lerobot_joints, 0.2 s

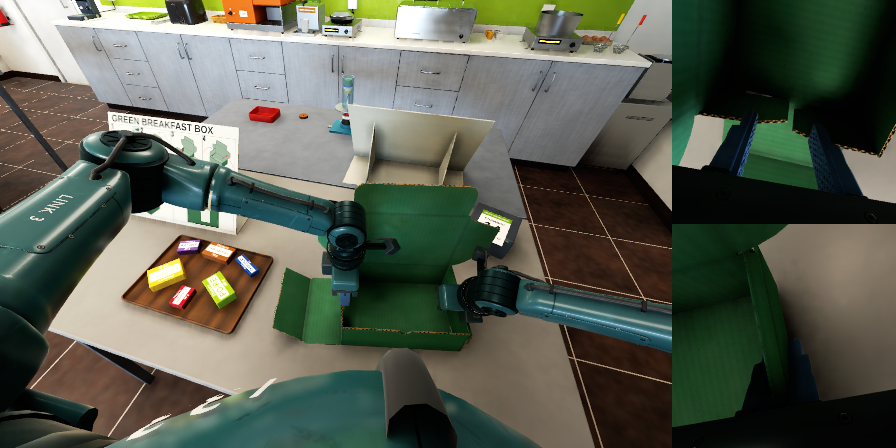R joints 66 43 -104 102 39 -55 70, 476 -172 27, 41 6 -91, 16 -99 1, 10. L joints 83 23 -110 98 75 -68 -2, 427 65 83, 7 0 -100, -99 -15 -7, 48. Torso joints 492. Base. Head 12 45. Camera 106 17 602, 69 15 -71, 21 -98 0
{"right_j1.pos": 66.4, "right_j2.pos": 43.0, "right_j3.pos": -103.8, "right_j4.pos": 102.1, "right_j5.pos": 39.3, "right_j6.pos": -54.9, "right_j7.pos": 70.2, "right_grip.pos": 9, "left_j1.pos": 82.5, "left_j2.pos": 23.1, "left_j3.pos": -109.8, "left_j4.pos": 98.1, "left_j5.pos": 75.3, "left_j6.pos": -67.9, "left_j7.pos": -1.9, "left_grip.pos": 43, "t1.pos": 491.6, "forward.pos": 0.0, "left.pos": 0.0, "turn_left.pos": 0.0, "pan.pos": 12.1, "tilt.pos": 45.0}

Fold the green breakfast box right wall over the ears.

{"right_j1.pos": 63.7, "right_j2.pos": 43.5, "right_j3.pos": -104.0, "right_j4.pos": 102.3, "right_j5.pos": 29.9, "right_j6.pos": -53.0, "right_j7.pos": 75.4, "right_grip.pos": 7, "left_j1.pos": 81.3, "left_j2.pos": 22.7, "left_j3.pos": -110.9, "left_j4.pos": 97.2, "left_j5.pos": 73.5, "left_j6.pos": -66.8, "left_j7.pos": -1.3, "left_grip.pos": 44, "t1.pos": 490.7, "forward.pos": 0.1, "left.pos": 0.1, "turn_left.pos": 0.0, "pan.pos": 11.9, "tilt.pos": 44.9}
